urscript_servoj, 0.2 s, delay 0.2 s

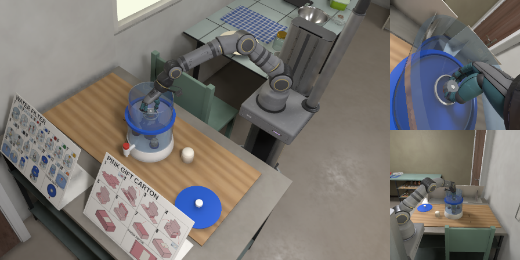R joints 57 46 29 71 -15 33 -12, 545 -343 229, -2 0 -100, 94 -35 -2, 24, tips 11 19 104, 20 55 105, 5 57 105. Torso joints 579. Base. Camera 1317 350 1317, -57 -34 -75, -61 78 11
servoj([1.0022, 0.7979, 0.5088, 1.2361, -0.2535, 0.5838, -0.2154])
rq_move(178)
set_thumb([0.011, 0.019, 0.104])
set_index([0.020, 0.055, 0.105])
set_middle([0.005, 0.057, 0.105])
set_torso([0.579])
set_base([0.000, 0.000, 0.0000])

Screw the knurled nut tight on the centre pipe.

servoj([0.3520, 0.8197, -0.2432, 1.1266, -0.4331, 0.8405, 1.1379])
rq_move(225)
set_thumb([0.016, 0.036, 0.100])
set_index([0.019, 0.048, 0.103])
set_middle([0.005, 0.049, 0.102])
set_base([0.000, 0.000, -0.0001])
